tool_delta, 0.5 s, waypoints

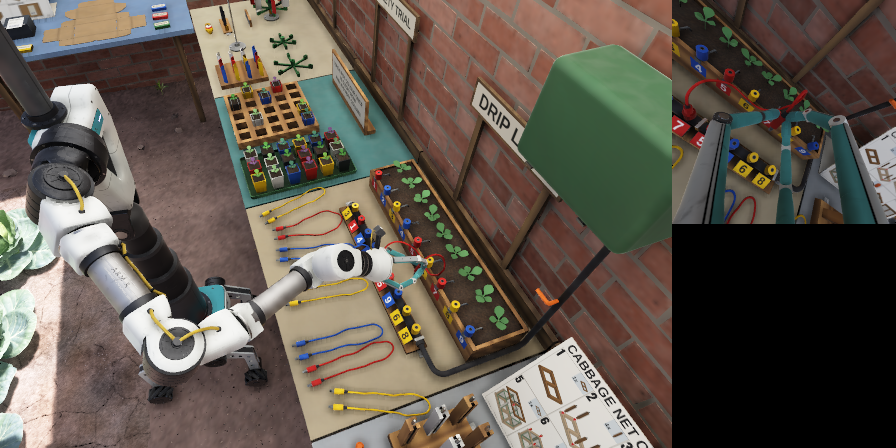R 213 935 587, 76 56 31, 47 -15 -87, 7, tips 0 -14 198, 5 6 197, -5 7 197. Base. Camera 1156, -1 79 62, 100 1 0

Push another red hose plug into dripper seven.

R513520580489540513504t500521492i481486490m517486491 B500500500
